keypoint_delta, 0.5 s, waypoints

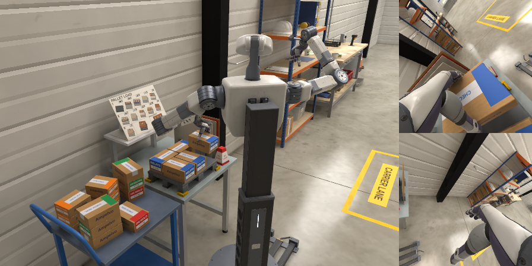R 608 457 2089, 0 100 0, -17 0 99, 96, tips 15 -12 123, 21 106 124, 4 106 125, -13 107 122, -28 104 102. L 19 953 2033, -10 99 6, -58 -1 -82, 96, tips 17 17 121, 21 -111 120, 4 -110 125, -12 -110 121, -28 -105 102. Base. Camera 1202, 0 41 91, 100 1 0

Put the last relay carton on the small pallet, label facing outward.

R501499498500500501500500501 L498528499500499501500499501t493479503i498519505m500516502r502515504l500500500 B500500500
